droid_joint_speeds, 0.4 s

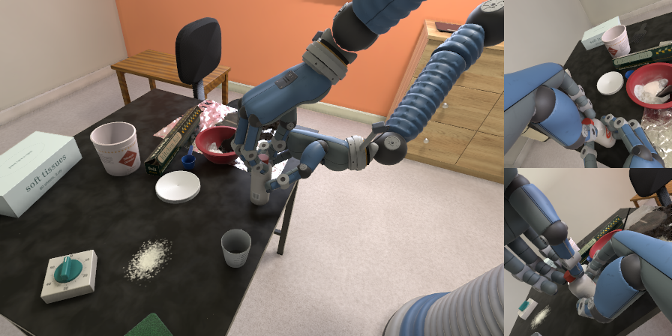R joints 70 10 61 74 -24 49 20, 819 139 80, 44 82 -36, 88 -47 1, 42, tips 26 41 198, 37 110 200, 7 109 199, -22 104 194. L joints 113 -9 20 74 104 47 -62, 828 142 150, 0 1 -100, -71 -71 -1, 16, tips 27 -54 197, 37 -94 199, 7 -97 199, -22 -91 194. Torso joints 304. Camera 626 637 551, 32 -70 -64, -89 -46 5

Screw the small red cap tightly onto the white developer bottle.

[0.00, 0.00, 0.00, 0.00, 0.00, 0.00, 0.00, 0.82, 0.000, 0.000, 0.000, 0.000, 0.000, 0.000, 0.000, 0.000, 0.000, 0.000, 0.000, 0.000, 0.15, 0.14, -0.19, 0.36, -0.83, -0.86, -0.15, 0.99, 0.000, 0.000, 0.000, 0.000, 0.000, 0.000, 0.000, 0.000, 0.000, 0.000, 0.000, 0.000, -0.001]
